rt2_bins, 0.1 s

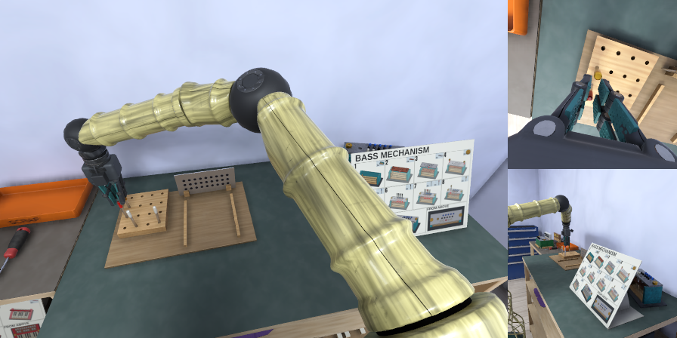R 701 378 122, 1 0 -100, 12 -99 0, 15. Base. Head -5 41. Camera 134 -8 692, 75 -7 -65, -9 -100 0

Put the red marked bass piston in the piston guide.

0 128 128 128 128 128 128 236 128 128 128 128 128
